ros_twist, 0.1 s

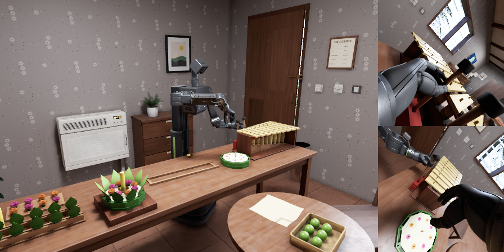R 471 -300 1073, 1 2 -100, 47 88 2, 42, tips 13 12 105, 20 67 105, 6 67 105, -8 34 55, -18 33 50. L 499 5 973, 78 -62 0, -62 -78 -2, 8, tips 12 -29 105, 20 -50 105, 5 -49 105, -9 -35 48, -18 -35 43. Base. Camera 1011 -1931 1488, -45 85 -25, 88 47 -1

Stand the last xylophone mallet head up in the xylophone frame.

right_twist: {linear: {x: 0.000, y: 0.000, z: 0.000}, angular: {x: 0.00, y: 0.00, z: 0.00}}
right_gripper: {position: 0.041}
right_thumb: {thumb_x: 0.000, thumb_y: 0.000, thumb_z: 0.000}
right_index: {index_x: 0.000, index_y: 0.000, index_z: 0.000}
right_middle: {middle_x: 0.000, middle_y: 0.000, middle_z: 0.000}
right_ring: {ring_x: 0.000, ring_y: 0.000, ring_z: 0.000}
right_little: {little_x: 0.000, little_y: 0.000, little_z: 0.000}
left_twist: {linear: {x: 0.001, y: 0.000, z: -0.010}, angular: {x: 0.00, y: 0.00, z: 0.00}}
left_gripper: {position: 0.000}
left_thumb: {thumb_x: 0.000, thumb_y: 0.040, thumb_z: 0.020}
left_index: {index_x: 0.005, index_y: -0.016, index_z: 0.010}
left_middle: {middle_x: 0.000, middle_y: -0.030, middle_z: 0.020}
left_ring: {ring_x: 0.000, ring_y: 0.000, ring_z: 0.000}
left_little: {little_x: 0.000, little_y: 0.000, little_z: 0.000}
cmd_vel: {linear: {x: 0.000, y: 0.000}, angular: {z: 0.00}}
